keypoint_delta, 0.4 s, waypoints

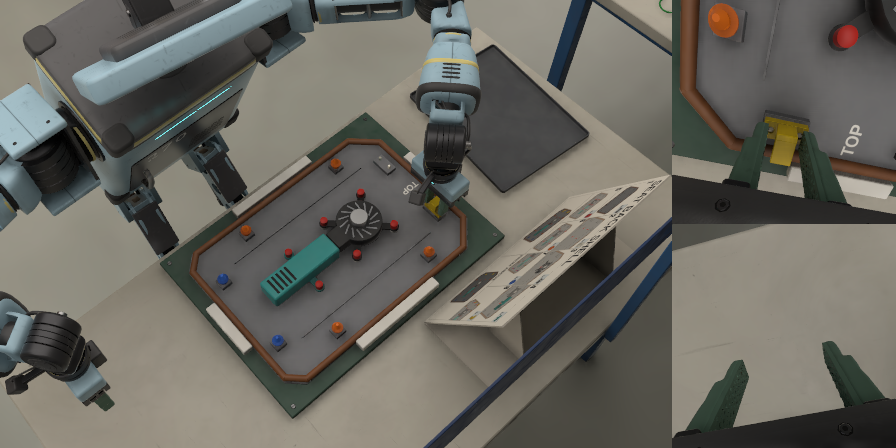R -445 1301 416, 0 100 0, -66 0 75, 70. L 162 1396 821, 1 100 0, -66 1 75, 30. Base. Camera 1438, -2 87 49, 100 3 0

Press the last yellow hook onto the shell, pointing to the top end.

R500501500 L500494500495499504501500497 B500500500
